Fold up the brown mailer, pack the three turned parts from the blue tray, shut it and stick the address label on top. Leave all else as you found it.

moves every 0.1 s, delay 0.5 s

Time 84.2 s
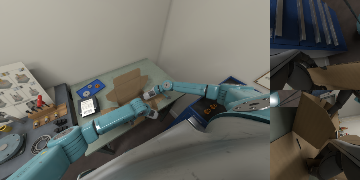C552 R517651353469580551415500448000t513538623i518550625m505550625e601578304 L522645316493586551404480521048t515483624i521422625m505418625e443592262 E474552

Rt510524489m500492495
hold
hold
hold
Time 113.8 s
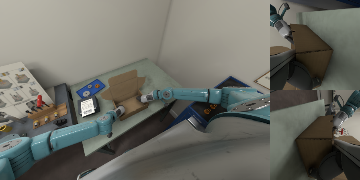C552 R513650348470574560408496460004t514537622i518555622m505557622e603579301 L467651323458572554417493445003t511463623i524445623m505444624e407587252 E474552

hold
hold
R499504499 L500509500499501499500
R499508499 L499510502500503496500
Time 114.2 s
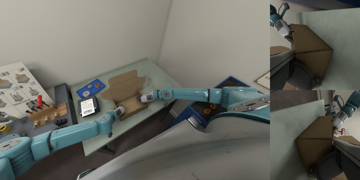C552 R513649348470574560408496460004t515537622i521555623m504557623e603579301 L467651323458572554417493445003t511463623i524445623m505444624e407587252 E474552

R500511499 L499511503501504495500
R499513499 L498512504501504495500
R499516499 L498513505501505495500
R499518499 L498514505501505495500
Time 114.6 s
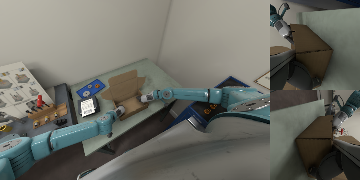C552 R513649348470574560408496460004t515537622i522555623m504557623e603579301 L467651323458572555417493445003t511463623i524445623m505444624e407587252 E474552

L497514505501504496500
R499517499
hold
R499517499500499499500
